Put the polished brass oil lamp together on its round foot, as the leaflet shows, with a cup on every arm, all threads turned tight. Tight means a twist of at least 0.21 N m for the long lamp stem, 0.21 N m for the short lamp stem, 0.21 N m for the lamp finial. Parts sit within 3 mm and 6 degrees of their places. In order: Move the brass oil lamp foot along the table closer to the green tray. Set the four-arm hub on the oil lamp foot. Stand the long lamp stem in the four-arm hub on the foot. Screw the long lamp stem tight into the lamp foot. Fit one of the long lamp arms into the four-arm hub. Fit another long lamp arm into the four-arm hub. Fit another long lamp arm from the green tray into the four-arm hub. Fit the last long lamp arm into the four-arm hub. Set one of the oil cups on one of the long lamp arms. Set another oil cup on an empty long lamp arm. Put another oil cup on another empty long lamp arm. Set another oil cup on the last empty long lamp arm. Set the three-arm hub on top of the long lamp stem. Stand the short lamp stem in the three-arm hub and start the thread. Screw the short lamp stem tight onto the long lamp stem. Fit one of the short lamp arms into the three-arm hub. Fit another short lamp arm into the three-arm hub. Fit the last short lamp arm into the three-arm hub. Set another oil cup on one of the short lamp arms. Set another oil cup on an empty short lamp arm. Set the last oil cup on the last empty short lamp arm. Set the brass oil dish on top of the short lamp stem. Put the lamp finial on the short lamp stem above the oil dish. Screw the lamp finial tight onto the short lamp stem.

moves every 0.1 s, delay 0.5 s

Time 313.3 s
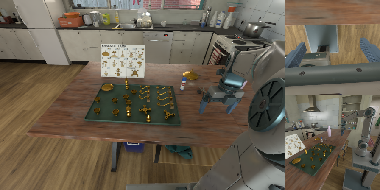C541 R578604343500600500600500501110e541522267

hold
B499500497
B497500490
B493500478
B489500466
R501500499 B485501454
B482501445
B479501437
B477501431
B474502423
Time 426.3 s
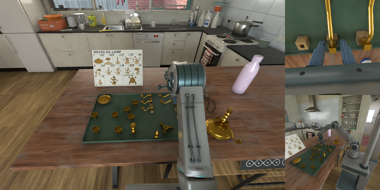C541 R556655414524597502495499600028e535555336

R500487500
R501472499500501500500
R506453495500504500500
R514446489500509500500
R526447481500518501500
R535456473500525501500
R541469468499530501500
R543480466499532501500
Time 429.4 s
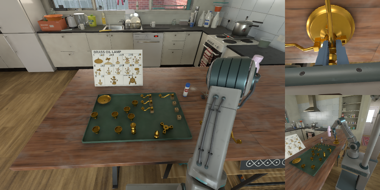C541 R614636369503598480599500513013e557544322

R499504501
R500505500
R500506500
R500505500501500500500
R500505500
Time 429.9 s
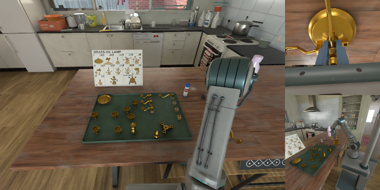C541 R612637370503598480599500513013e557545322

R500505500
R500505500
R500505500
R500505500
R500506500
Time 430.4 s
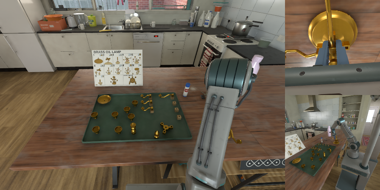C541 R612640371503598481599500513013e557545323

R500506500
R500505500
hold
hold
hold
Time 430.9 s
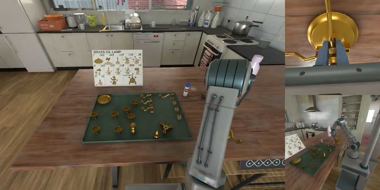C541 R612643371503598481599500513013e557546324

R500500500500500500517
hold
hold
hold
R500497500
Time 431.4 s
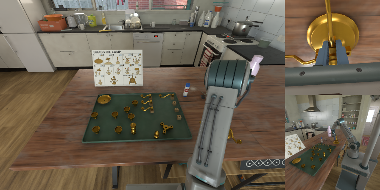C541 R612645371503598481599500513013e558547324

R499486500
R497474502500498500500
R488468512500491500500
R477471524499483500500
R465480537498474500500
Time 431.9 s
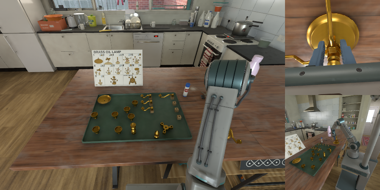C541 R612644371502598481599500513030e558547324

R457488544498468500500
R453496548499465499500
R453501549499464499500
R453505549499464499500
R453507549499465499500
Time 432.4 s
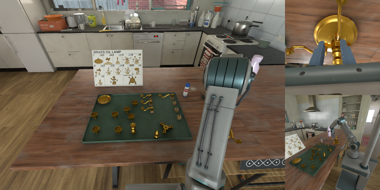C541 R606632377506598481596500528030e555544322

R453510549500465499500
R453513550500465499500
R453517550500465499500
R454521548500466499500
R463524538500473499500
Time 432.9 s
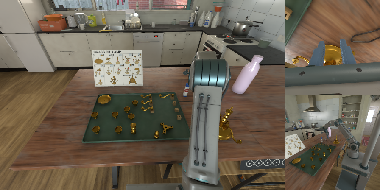C541 R581632403518597486558500581030e545550331

R475524526501481500500
R489516513501490500500
hold
hold
hold
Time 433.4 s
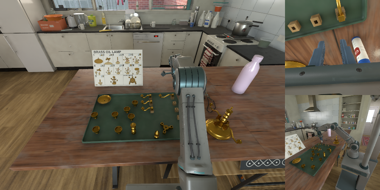C541 R560639425524597497508501600030e539560340

hold
R500511500e496503502
R499522500501500500500
R498529500
R500526500
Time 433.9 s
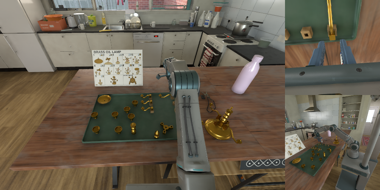C541 R555645430525597501495500600030e537566344

R500517500
hold
hold
R500499499500500500470
hold
hold
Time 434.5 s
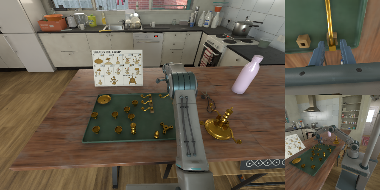C541 R555654430525597502495500600030e535569346

hold
hold
hold
R500500500500500500510
R500500500500500500508
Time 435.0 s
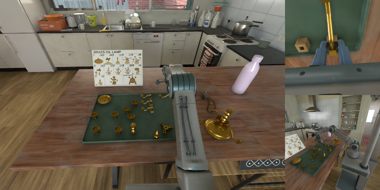C541 R555656430525597502495500600022e535569346

hold
hold
R501498500
R501496500500499500500
R501495500500499500470
R500497500
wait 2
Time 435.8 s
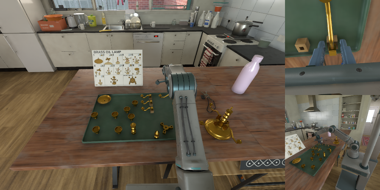C541 R555656430525597502495500600030e535569346

hold
hold
hold
R500485500
R502471499500502500500
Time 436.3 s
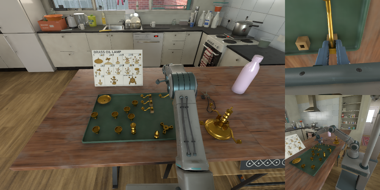C541 R555655430525597502495500600013e536569346

R510458493500510500500
R519457486500519500500
R527462480500527501500
R531471477500532501500
R532479476499534501500
R532483477499534501500
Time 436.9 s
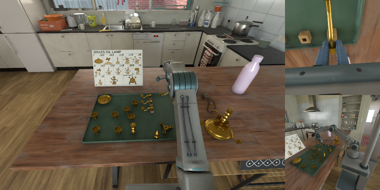C541 R555648430525597501496500600013e536567345

R531486476500534501500
R531488476500534500500
R530491476500533500500
R530492477500533500500
R531493476500534501500
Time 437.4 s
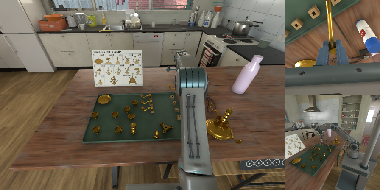C541 R569632419521597489545500589013e540561340

R530493476501534501500
R529495477501534500500
R528495477500533500500
R529496477500534500500e513498495
R529497477501534500500e512497494
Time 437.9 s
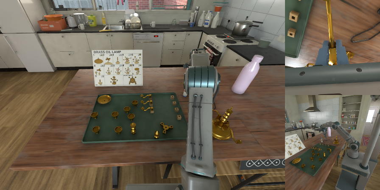C541 R586627407510597479590500544013e549558337

R528497477501534500500
R527498477501533500500
R528499477500533500500
R527500477500533500500
R526500477500534500500
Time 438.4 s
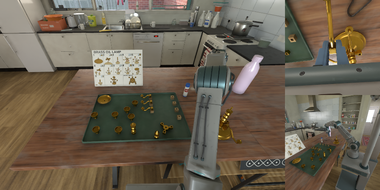C541 R599625396498597478600500492013e555556335

R525501477501534499500
R524502477501534499500
R523503476501533499500
R519504475500532499500
R515506475500531499500
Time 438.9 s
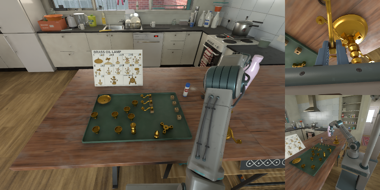C541 R613624385487598483579500438013e562554331

R504508479500524499500
R497508483500516500500
R494505490500507500500
hold
hold
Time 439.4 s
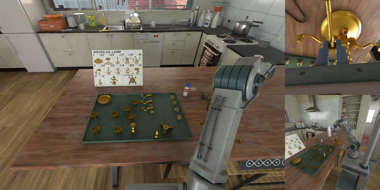C541 R624626373481598493532500405013e566551326

hold
R500500500
R500501499
R499507497
R498513495
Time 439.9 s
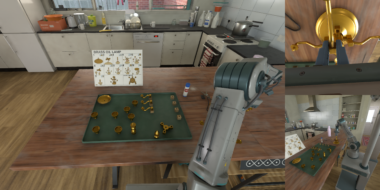C541 R624629367480598497513500401013e564547323

R497517493
R498518493e497501503
R498518493e497502504
R498516495
R499510497
